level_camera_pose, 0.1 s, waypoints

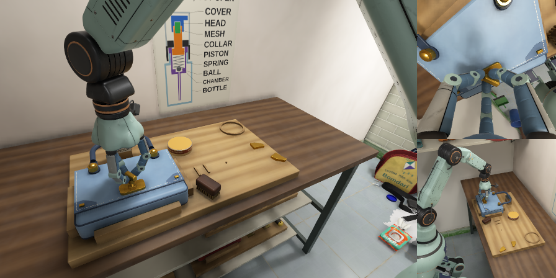R -166 337 357, 1 100 -1, 82 -1 -57, 10, tips 0 -12 146, 11 6 146, -12 7 146. Base. Camera 462, 2 56 83, 100 -4 0
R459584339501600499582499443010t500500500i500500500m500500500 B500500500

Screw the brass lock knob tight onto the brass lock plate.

R458586339501600500582499443000t500502499i493499497m507497497
